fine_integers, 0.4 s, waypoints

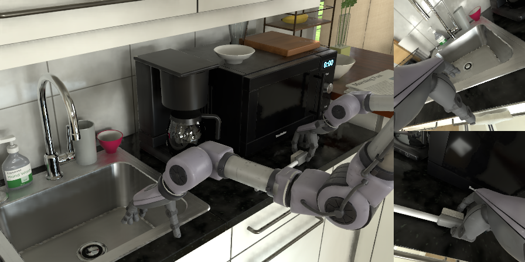R 469 -392 22, 4 15 -99, 92 -39 -3, 18, tips 15 23 124, 22 68 125, 5 44 72, -11 40 64, -27 38 57. L 583 220 74, 0 0 -100, -100 0 0, 96, tips 15 12 123, 26 -105 124, 5 -106 125, -16 -106 122, -40 -102 103. Base. Camera 22 852 725, 52 -74 -43, -82 -58 0
46936,-39219,2193,-25212,-16748,-1749,1791,1493,2312,12413,2238,6836,12536,500,4370,7186,-1134,3993,6383,-2709,3764,5727,58286,22006,7372,-22223,22205,-3,9600,1501,1196,12309,2592,-10541,12444,500,-10617,12530,-1612,-10633,12168,-3972,-10201,10319,0,0,0

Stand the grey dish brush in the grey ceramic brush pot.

46964,-39136,2649,-25210,-16749,-1753,313,1512,2793,12345,2143,6389,12456,500,4370,6886,-1136,4096,6099,-2709,3864,5527,58297,21993,7383,-22225,22203,-9,9600,1500,1195,12309,2592,-10541,12444,500,-10617,12530,-1612,-10633,12168,-3972,-10201,10319,-6,-3,-1
